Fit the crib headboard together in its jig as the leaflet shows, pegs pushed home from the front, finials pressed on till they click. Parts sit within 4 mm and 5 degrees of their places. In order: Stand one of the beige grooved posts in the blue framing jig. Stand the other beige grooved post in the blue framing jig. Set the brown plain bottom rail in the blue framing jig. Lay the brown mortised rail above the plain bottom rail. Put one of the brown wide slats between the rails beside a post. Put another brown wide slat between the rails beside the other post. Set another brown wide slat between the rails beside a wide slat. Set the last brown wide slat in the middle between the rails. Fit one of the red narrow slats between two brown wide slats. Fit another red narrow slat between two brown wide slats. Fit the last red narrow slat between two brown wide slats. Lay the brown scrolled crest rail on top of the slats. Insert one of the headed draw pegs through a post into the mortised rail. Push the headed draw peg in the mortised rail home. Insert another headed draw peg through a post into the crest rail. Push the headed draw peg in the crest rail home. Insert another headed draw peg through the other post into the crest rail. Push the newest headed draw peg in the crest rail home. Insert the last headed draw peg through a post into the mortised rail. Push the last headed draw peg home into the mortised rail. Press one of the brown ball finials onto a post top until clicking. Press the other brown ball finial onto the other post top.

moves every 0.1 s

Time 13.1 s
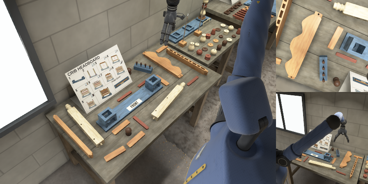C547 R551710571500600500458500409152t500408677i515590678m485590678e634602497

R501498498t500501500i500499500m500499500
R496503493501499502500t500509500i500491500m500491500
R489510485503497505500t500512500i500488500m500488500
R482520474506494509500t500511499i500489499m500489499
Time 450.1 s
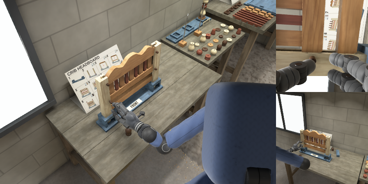C547 R469750449431509572506600493021t500478676i515521678m485521678e620709435

R492500507
R493498506
R495499504
hold
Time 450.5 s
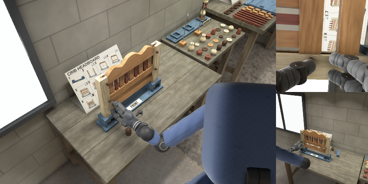C547 R466750451431509571506600493020t500478676i515521678m485521678e618708436

hold
hold
Rt500499501
hold
R498499500t500490501i500507500m500508500
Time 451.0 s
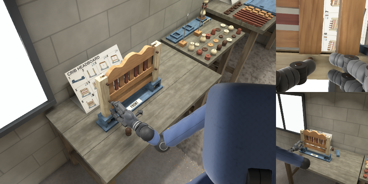C547 R466750451431508571505600494020t500478676i515521678m485521678e618708436

R499499499t500482501i500514500m500514500
R500498498t500480501i500512500
R501497497t500483501
R504498494t500497500
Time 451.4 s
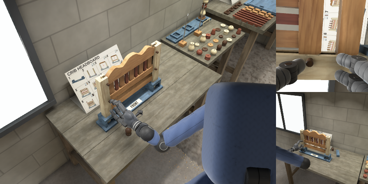C547 R467750451431509571506600493052t500459677i515534678m485534678e618708436

R510499489t500504500
R516499487499500500500
R523500490497501499500t500504499e519492498
R530503498492502498500e528480500
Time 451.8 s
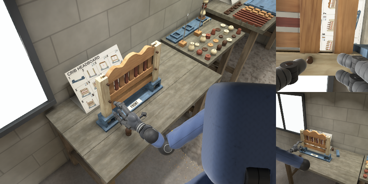C547 R472750448431510571506599492050t500462677i515534678m485535678e624708434

R538506511486502498500t500501500e543462502
R541508518482502497500e552448503
R539508519480503497500e551443502
R533507515480503496500e546443500
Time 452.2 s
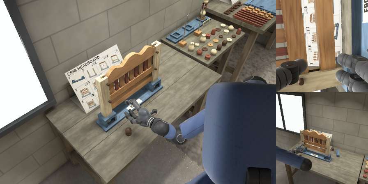C547 R489755454435530569509594468048t500464677i515534678m485535678e641691436

R524506510481504496500
R517505506482504496500
R511504502483505496500
R508504500484505495500
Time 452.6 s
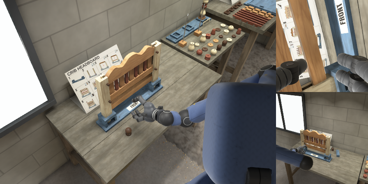C547 R497758457441550564511583445048t500464677i515534678m485535678e652675436

R504504497485506495500
R500503495486506495500e489476513
R497503493486506495500e477473520
R494503492485506495500e469473524
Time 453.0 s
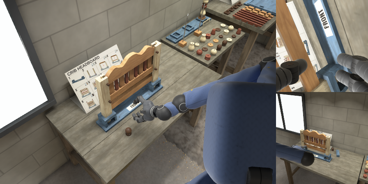C547 R498761455449565557510570430048t500464677i515534678m485535678e648666440

R494504492485506495500e465478522
R493504490483507494500
R491506488481508493500
R489508487479510492500
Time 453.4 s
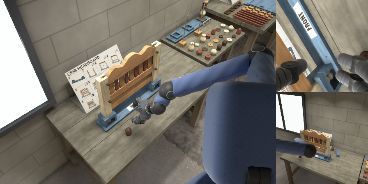C547 R496764452459579545506552415048t500464677i515534678m485535678e633660448

R486510485477512490500
R485511484477514489500e436488520
R483513483478516487500e432488519
R484514482479516486500e434494514
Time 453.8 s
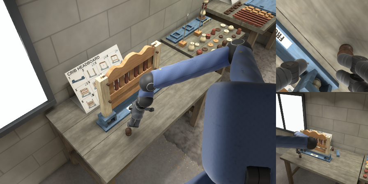C547 R492769446478594524494524403048t500464677i515534678m485535678e609656456

R485515482480515486500e441498510
R486513485483513488500e448495507
R489510488487510491500e460490505
R492506492492506494500
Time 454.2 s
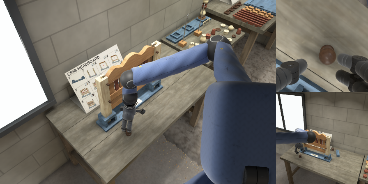C547 R488775439497600504477503403048t500464677i515534678m485535678e589653459

R496502495496503497500
hold
hold
hold
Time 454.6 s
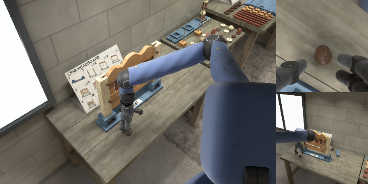C547 R487776438500600500475500403048t500464677i515534678m485535678e586653459

R500508499
R500517499
R500524499
R499525499
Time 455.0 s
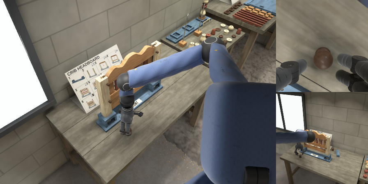C547 R487783439500600500475500403048t500464677i515534678m485535678e585657458

R500523498
R500519499
R500514499500500500500e497507499
R500510499
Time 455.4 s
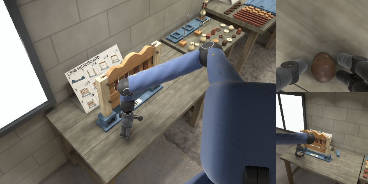C547 R487792438500600500475500403048t500464677i515534678m485535678e583662458

R499504500
R500501499
hold
hold
Rt500509500i500492500m500492500
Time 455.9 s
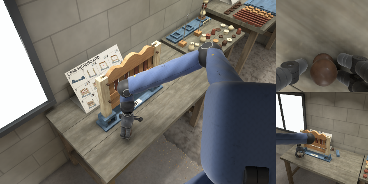C547 R487793438500600500475500403048t500464677i515534678m485535678e583662458

Rt500512500i500488500m500489500
Rt500512500i500488500m500489500
Rt500512500i500488500m500488500
Rt500502500i500501500m500492500
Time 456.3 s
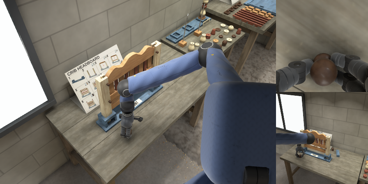C547 R487793438500600500475500403026t500475678i515523679m485524679e583662458

Rt500510495i500493497m500494497
Rt500521491i500485494m500487494
Rt500523490i500484494m500486494
R500492499t500519492i500486495m500486495
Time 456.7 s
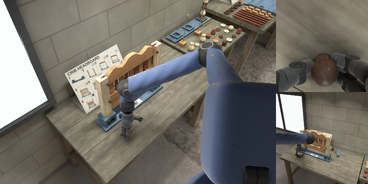C547 R487793438500600500475500403024t500477676i515523678m485524678e583662458

R500481499i500485495
R502470499
R505461499t500519492i500484494m500485494
R512454500i500483494
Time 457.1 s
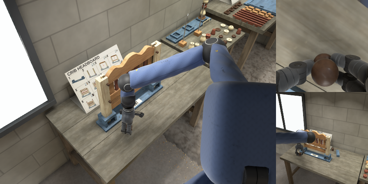C547 R488780439500600500475500403023t500477676i515523678m485523677e586657458

R521448502t500522490i500481493m500483493e527469501
R528445503t500525489i500479492m500481493
R531444504
R532444504
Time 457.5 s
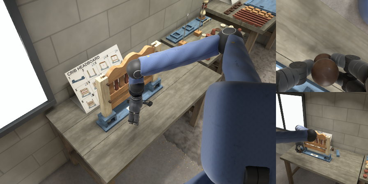C547 R500758441499600500475500403023t500478676i515523678m485523677e600644458

R532443504m500481493e539471493
R531443504e539470492
R532443504e539472490
R531446503e537475489
